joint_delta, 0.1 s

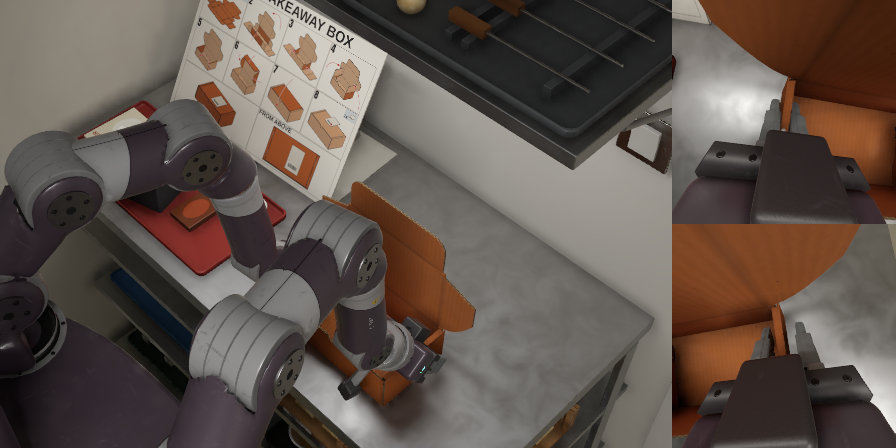R joints -14 42 38 91 19 -30 -5, 532 -110 42, 61 -1 -79, -1 -100 1, 33. L joints -14 41 44 86 19 -29 -5, 534 102 34, 62 0 -78, -1 -100 0, 14. Torso joints 807. Base. Camera -163 -623 1311, 46 47 -75, 71 -70 0

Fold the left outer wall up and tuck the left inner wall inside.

R501502498497500503499500 L500521500485500497500497 B500500500
